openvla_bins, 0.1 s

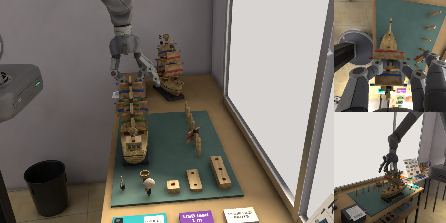R -131 -107 1189, 9 89 45, 99 -14 6, 11, tips 0 -19 175, 30 94 177, 0 15 178, -30 94 177. Base. Camera 668, -3 -90 -43

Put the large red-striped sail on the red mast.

128 130 129 128 128 128 0 128 128 128 128 128 128 128 128 128 128 128 128 128 128 128
